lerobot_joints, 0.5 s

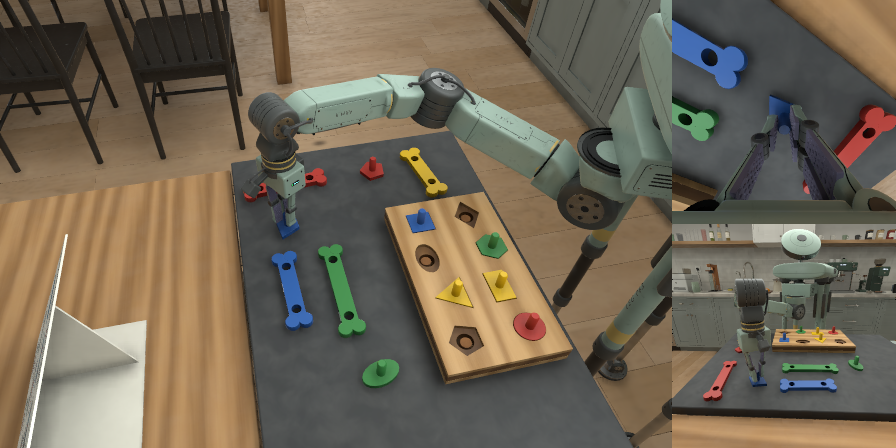R joints 25 104 -82 70 -80 102 -9, 821 117 40, 0 0 -100, 83 -55 0, 15. Torso joints 455. Base. Camera 555 789 822, 15 -64 -75, -98 -22 -1
{"j1.pos": 25.0, "j2.pos": 103.8, "j3.pos": -81.9, "j4.pos": 70.0, "j5.pos": -79.6, "j6.pos": 102.2, "j7.pos": -9.4, "grip.pos": 12, "t1.pos": 454.9, "forward.pos": 0.0, "left.pos": 0.0, "turn_left.pos": 0.0}

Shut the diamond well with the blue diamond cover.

{"j1.pos": 24.5, "j2.pos": 105.4, "j3.pos": -80.9, "j4.pos": 68.5, "j5.pos": -78.7, "j6.pos": 103.9, "j7.pos": -10.9, "grip.pos": 7, "t1.pos": 455.0, "forward.pos": -0.1, "left.pos": -0.1, "turn_left.pos": 0.0}
